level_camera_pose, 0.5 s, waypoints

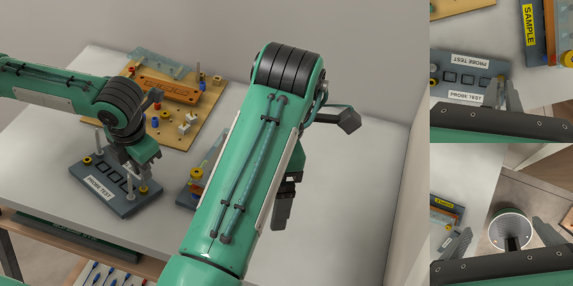R 108 617 565, 0 100 0, 15 0 -99, 110. L -110 837 810, 14 98 15, 72 0 -70, 15. Base. Camera 917, 3 68 73, 100 -5 0
R527654391500600500515500401110 L473709452514598515572500430015 B500500500

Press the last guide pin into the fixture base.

L477695469514598515575500434021
